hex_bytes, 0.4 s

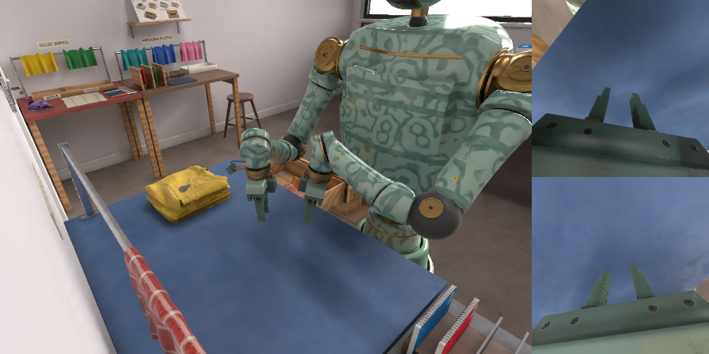R -31 545 739, 5 100 -5, 20 4 98, 35. L 96 543 721, -19 98 1, -20 -3 -98, 35. Base. Camera 1376, -2 50 87, 100 4 0

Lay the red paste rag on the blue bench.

800800800800800800AD8800800800800800800AE785186E903
